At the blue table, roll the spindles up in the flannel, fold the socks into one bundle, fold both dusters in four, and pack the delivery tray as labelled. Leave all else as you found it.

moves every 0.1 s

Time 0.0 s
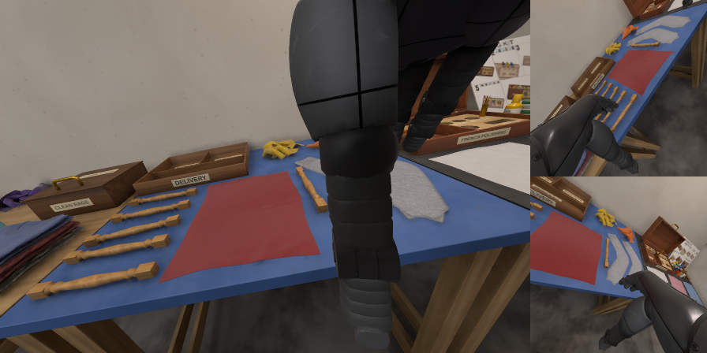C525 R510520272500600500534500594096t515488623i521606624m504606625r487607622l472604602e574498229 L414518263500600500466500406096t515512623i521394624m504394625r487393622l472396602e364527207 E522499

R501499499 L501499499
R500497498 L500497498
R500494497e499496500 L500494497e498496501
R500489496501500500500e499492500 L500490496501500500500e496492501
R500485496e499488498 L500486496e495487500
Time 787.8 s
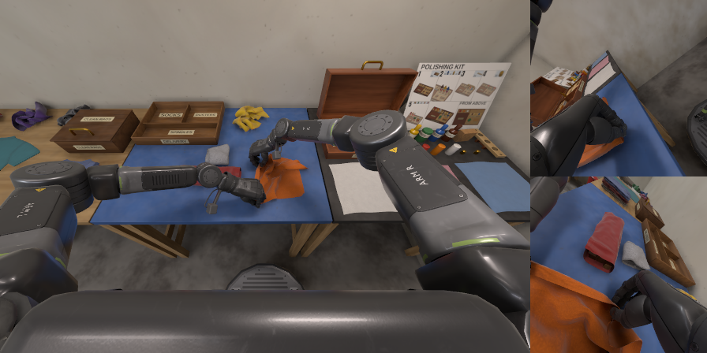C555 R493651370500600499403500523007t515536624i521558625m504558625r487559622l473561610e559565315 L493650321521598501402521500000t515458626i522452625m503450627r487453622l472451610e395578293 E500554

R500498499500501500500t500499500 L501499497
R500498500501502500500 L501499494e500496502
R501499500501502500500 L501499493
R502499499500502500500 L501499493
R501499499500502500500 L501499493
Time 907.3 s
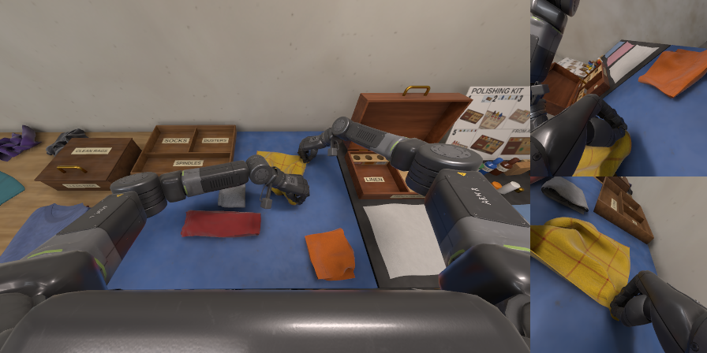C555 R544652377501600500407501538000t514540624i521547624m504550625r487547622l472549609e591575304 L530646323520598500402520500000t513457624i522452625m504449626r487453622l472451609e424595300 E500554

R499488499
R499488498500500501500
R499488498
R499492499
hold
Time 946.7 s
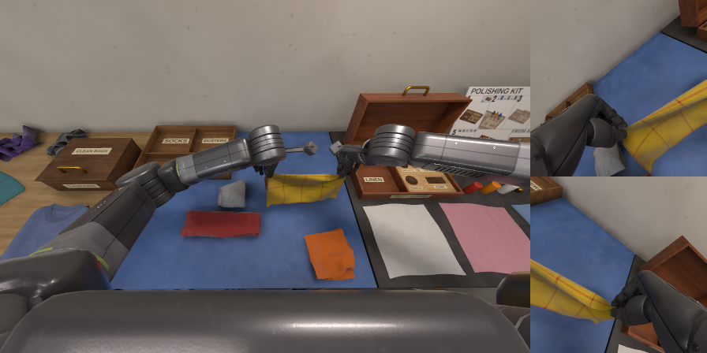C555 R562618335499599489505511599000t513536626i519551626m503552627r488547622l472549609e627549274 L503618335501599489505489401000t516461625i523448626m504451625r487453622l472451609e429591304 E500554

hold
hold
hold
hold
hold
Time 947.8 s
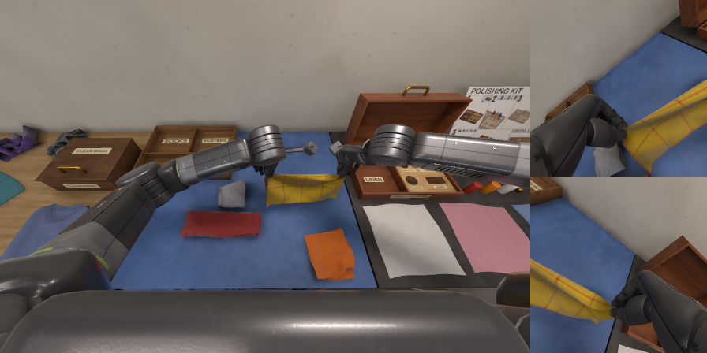C555 R562618335499599489505511599000t513536626i519551626m503552627r488547622l472549609e627549274 L503618335501599489505489401000t516461625i523448626m504451625r487453622l472451609e429591304 E500554

R499509500 L499509499500501500500
R499511500499499500500 L499511500499502500500
R499510500499498499500 L499510500
R499509500 L499510500499502500500
R499508501500499500500 L499509501
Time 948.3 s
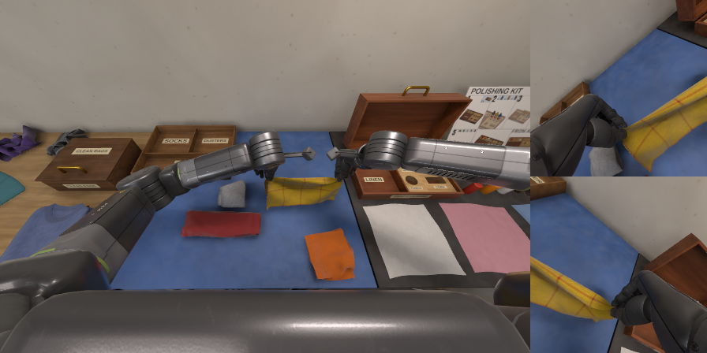C555 R562624335500599488502512599000t513536626i519551626m503552627r488547622l472549609e626551276 L504624335500599488503488401000t516461625i523448626m504451625r487453622l472451609e428593302 E500554

R499507503499499500500 L498507503
R499506505 L499505505499500500500
R499505508499500500500e496498507 L499505508
R499504510498500500500 L499504511499500500500
R499504512 L498504512498500500500
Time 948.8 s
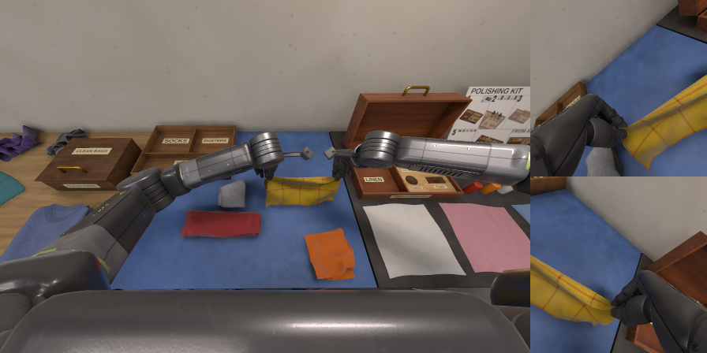C555 R562628339500599486501514599000t513536626i519551626m503552627r488547622l472549609e624551279 L504628339500599486502486401000t516461625i523448626m504451625r487453622l472451609e428594302 E500554

R499505512499500500500 L499505512
R500507513498500500500 L499508512499500500500
R500509513498500500500 L499510513498500500500e502497502
R499512513498500500500 L499512514498500500500
R499513514498500500500 L499513514498500500500
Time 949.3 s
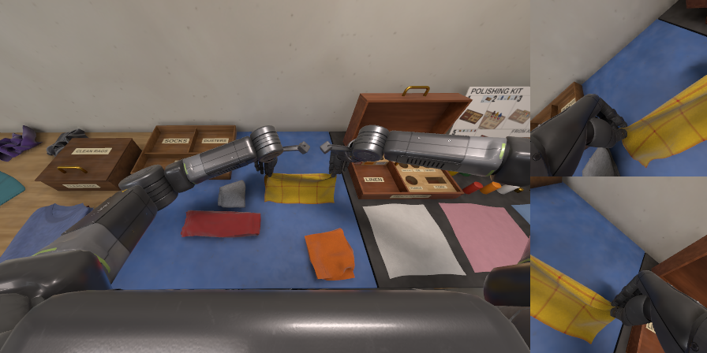C555 R562632346500598482501518598000t513536626i519551626m503552627r488547622l472549609e620553284 L503632346500598483502483402000t516461625i523448626m504451625r487453622l472451609e430593303 E500554

R499514514498500500500 L499514513498500500500
R500513514498500500500 L499514514498500499500
R500513513 L498514513498500499500
R499513513498500499500 L498513513498500500500
R499513512498500499500 L499513512498500500500
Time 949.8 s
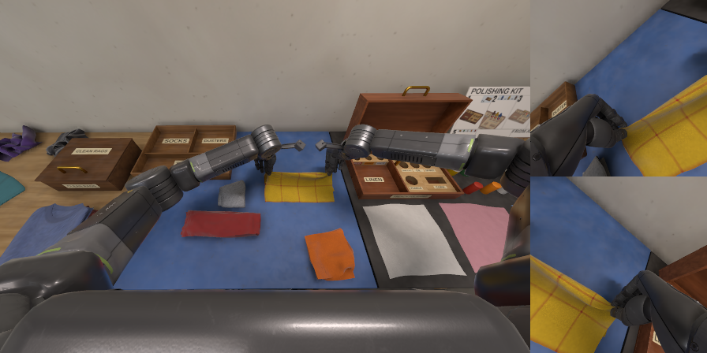C555 R562641354500597478501522597000t514536626i519550626m503552627r488547622l472549609e614557290 L503641354500597478502478403000t516461625i523448626m504451625r487453622l472451609e433594303 E500554

R499512512498500500500e488503512 L499513512498500500500
R500511512498500500500 L499512512498500500500
R500510511498500500500 L499510511498500500500
R499509509498500500500 L499508510
R499508509498500500500 L499508509498500500500
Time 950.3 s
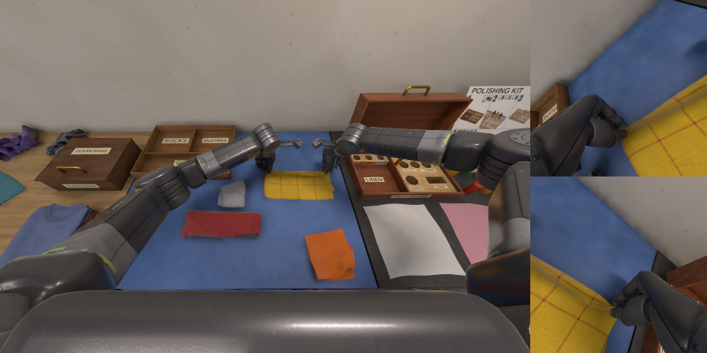C555 R562647360500596473501527596000t514536626i519550626m503552627r488547622l472549609e609559295 L503647360500596474502474404000t516461625i523448626m504451625r487453622l472451609e438594303 E500554

R499507509 L499507508498500500500
R499506508498500500500 L498507508498500499500
R500505508498500500500 L498506508498500500500
R500504506498500500500 L499504506498500500500
R500502503 L499502503
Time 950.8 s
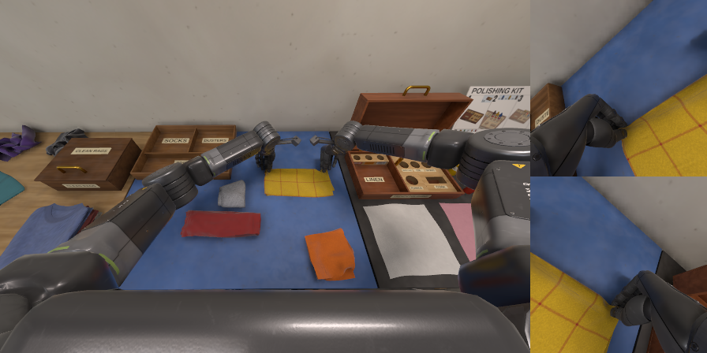C555 R562651364499595469501531595000t514536626i519551626m503552627r488547622l472549609e604562299 L503651364500595469502469405000t516461625i523448626m504451625r487453622l472451609e443593304 E500554

hold
R499499499
L499498499
Ri501487495
R499499499501500499500t503517494i501495498m501496497r499505500l499505501
R499499500502500499500t502502498i501507500m501509500r499512500l499512501
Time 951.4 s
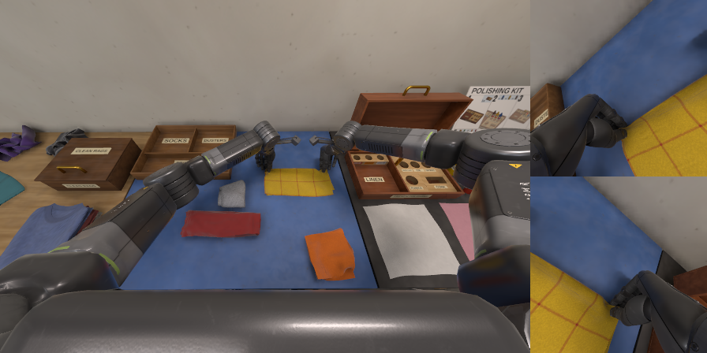C555 R562651365500595470501530595000t514536626i521550626m503552627r487550622l472551610e604562299 L503651365500595469502469405000t516461625i523448626m504451625r487453622l472451609e443593304 E500554

R499499501503501499500t500490499i499514500m501514499r500520500l499519500
R499499502503501500500t501488499i500517500m501513499l500517500
R499499504504500500500t500487500i500515500m501510499r501510500l501509499
R499498506506500500500t500495500i500507500r500504500l501505499
R499498509507500499500l501502499
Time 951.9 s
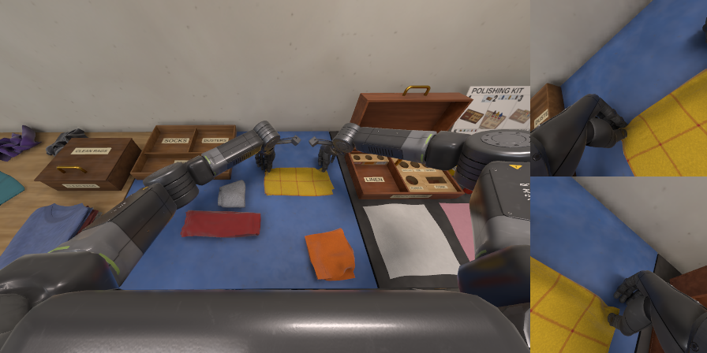C555 R562651368500597478502522597029t515525624i521569626m504568625r488568622l472570609e604562299 L503651365500595469502469405000t516461625i523448626m504451625r487453622l472451609e443593304 E500554

R499498511507500499500
R499497512506499500500i500499500
R499497511506499500500
R500496509505499500500
R500494506505498500500
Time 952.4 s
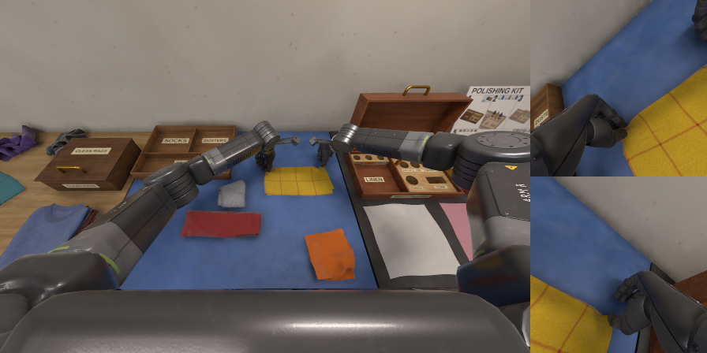C555 R562651374500599487501513599028t515525624i521568626m504569625r487569622l472571609e603563299 L503651365500595469502469405000t516461625i523448626m504451625r487453622l472451609e443593304 E500554

R500490502504496500500e503494499
R499487499503494500500
R499484497503493500500
R500483496502493500500
R500483494502489500500
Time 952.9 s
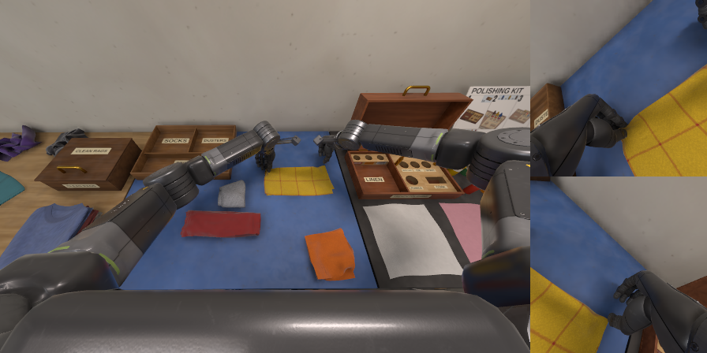C555 R562644374501600493489507599028t515525624i521568626m504569625r487569622l472571609e607560297 L503651365500595469502469405000t516461625i523448626m504451625r487453622l472451609e443593304 E500554

R500484491502485501500
R500485487501483501500
R500485484501483500500
R499485480501483500500
R499486479501484501500e513490487
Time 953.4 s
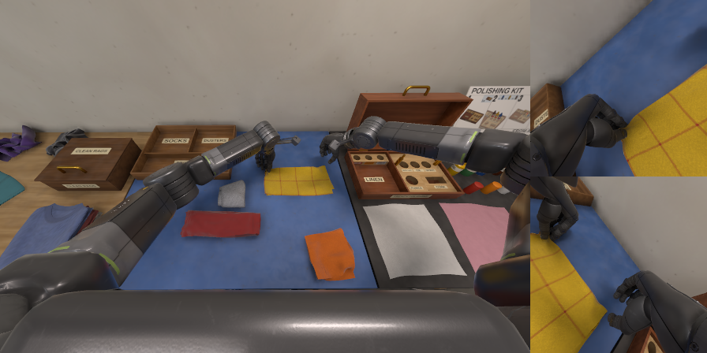C555 R562636366502600496458504591028t515525624i521568626m504569625r487569622l472571609e614555290 L503651365500595469502469405000t516461625i523448626m504451625r487453622l472451609e443593304 E500554

R499491486501490501500
hold
hold
hold
R499504489500505500500
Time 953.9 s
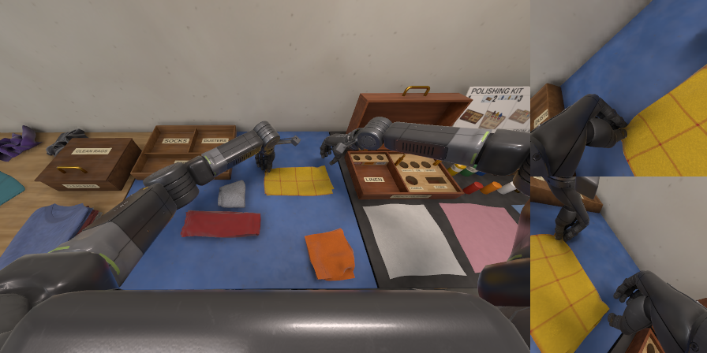C555 R562635364502600497453503588028t515525624i521568626m504569625r487569622l472571609e617553288 L503652365500595469502469405000t516461625i523448626m504451625r487453622l472451609e443593304 E500554

R498510478501510500500
R498513475501512500500
R498512480501513500500
R498513485501513500500
R497514489502512501500
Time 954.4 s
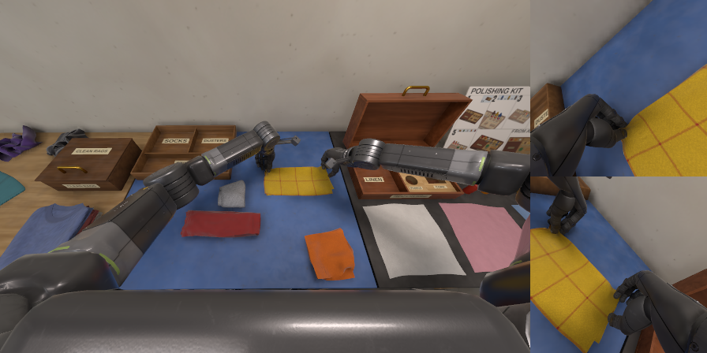C555 R562643354501600499475501597028t515525624i521568626m504569625r487569622l472571609e620559283 L503651365500595469502469405000t516461625i523448626m504451625r487453622l472451609e443593304 E500554

R497514492501510501500
R498514494500509500500
R498513497500509500500
R498511498501508500500
R498508501501505500500
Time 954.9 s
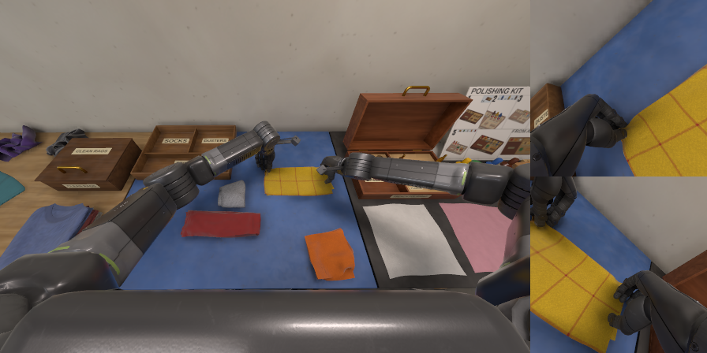C555 R561650352500600500490500599028t515525624i521568626m504569625r487569622l472571609e619566283 L503651365500595469502469405000t516461625i523448626m504451625r487453622l472451609e443593304 E500554

R498505505500503499500
R498502510e493499509
R499500513500501500500e492496511
R499499514e493498509
R499499515
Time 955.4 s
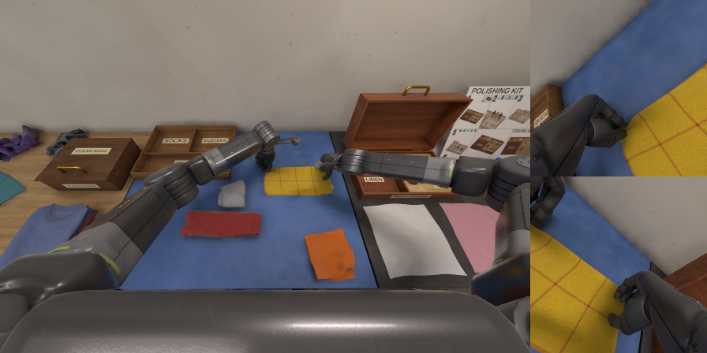C555 R561652359500600500493500600028t515525624i521568626m504569625r487569622l472571609e615566287 L503651365500595469502469405000t516461625i523448626m504451625r487453622l472451609e443593304 E500554

R498498517
R498498520
R499498521
R499498522
R498499521
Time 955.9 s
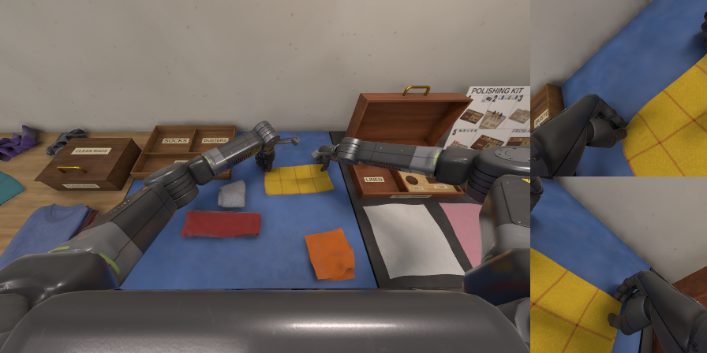C555 R561651370500600500493500600028t515525624i521568626m504569625r487569622l472571609e610566293 L503651365500595469502469405000t516461625i523448626m504451625r487453622l472451609e443593304 E500554

R498499520
R499498519
R499498517
R499499513
R499498511
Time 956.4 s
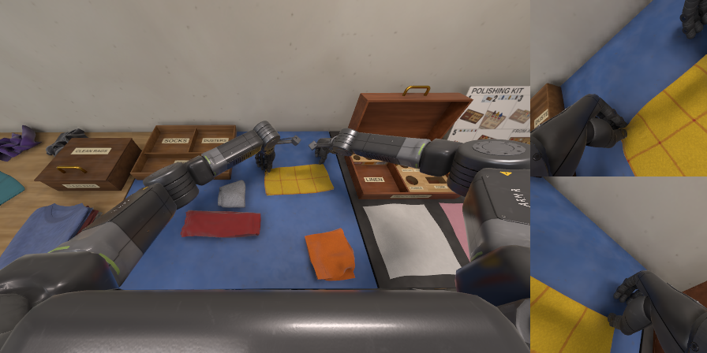C555 R560651379500600500493500600028t515525624i521568626m504569625r487569622l472571609e604567298 L503651365500595469502469405000t516461625i523448626m504451625r487453622l472451609e443593304 E500554

R499494508500498500500e493495507
R498489506500496500500
R500485504500495499500
R500484502500495500500
R500483499501492500500
